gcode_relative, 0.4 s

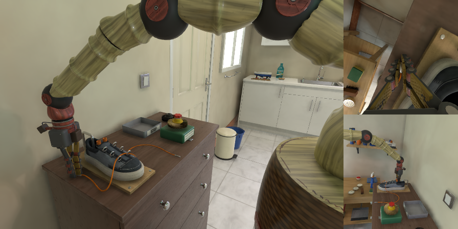R 805 -95 19, -1 0 -100, 10 -99 0, 4. Base. Camera 354 389 440, 18 -92 -33, -98 -20 1

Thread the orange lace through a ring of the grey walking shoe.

G91 G1 X-0.3 Y0.3 Z-0.2 A0.3 B0.0 C-0.2 S16.0
